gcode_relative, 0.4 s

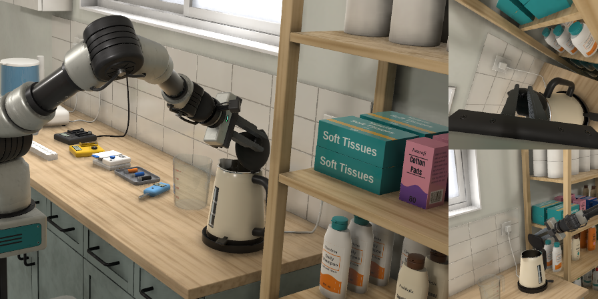R 667 -86 295, 87 3 -49, -47 -27 -84, 23. Camera -511 -1483 785, 58 76 -27, 80 -59 6

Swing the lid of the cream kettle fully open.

G91 G1 X0.4 Y-6.0 Z-0.6 A3.6 B-0.1 C-1.4 S0.4
